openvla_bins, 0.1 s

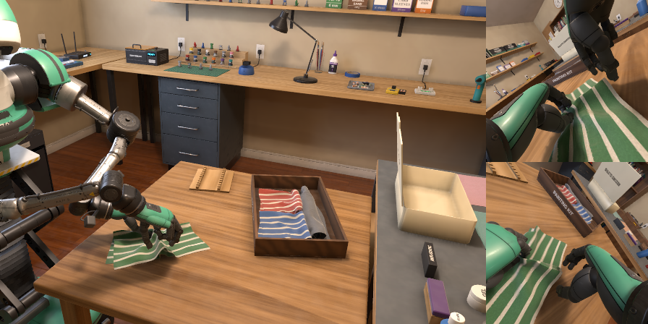R -221 213 1002, -4 91 42, 93 -12 35, 41, tips 15 19 125, 24 75 125, 6 75 125, -10 40 66, -22 39 60. L -266 210 1109, 47 78 42, -83 55 -9, 0, tips 16 -41 123, 24 -56 125, 6 -54 124, -10 -43 56, -22 -41 51. Base. Camera 1425, 4 -91 -42

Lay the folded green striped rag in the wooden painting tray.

126 127 134 128 128 128 110 128 128 128 128 128 128 128 128 128 128 128 128 128 128 128 128 128 128 128 128 128 0 128 128 128 128 128 128 128 128 128 128 128 128 128 128 128 128 128 128
